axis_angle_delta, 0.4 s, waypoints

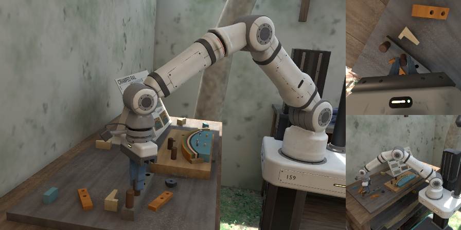R 501 -469 86, 0 0 -100, -64 -77 0, 19. Base. Camera 1165 -223 457, -94 -23 -25, -26 96 7

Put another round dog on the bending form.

position: 0.0 0.0 1.0; rotation: -0.90 0.43 0.02 0.5; gripper: 0.0
base: 0.0 0.0 0.0
